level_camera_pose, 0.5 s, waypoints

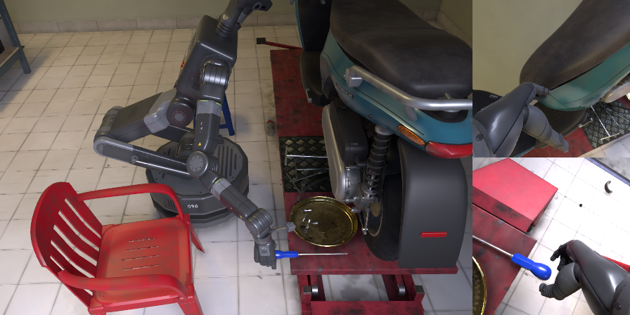R 87 1233 943, 21 78 59, 0 60 -80, 35, tips 15 13 125, 15 82 125, 6 44 74, -10 41 66, -21 39 60. L 247 537 1581, 0 100 0, -100 0 2, 96, tips 15 12 123, 21 -106 124, 4 -106 125, -13 -107 122, -28 -104 102. Camera 1585, -3 63 77, 100 4 0
R522808486521578559500560420035t500500500i500500500m500500500r500500500l500500500 L562634645500600500400500502096t500500500i500500500m500500500r500500500l500500500

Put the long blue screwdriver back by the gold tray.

R523811488521577560500561421036r500499500
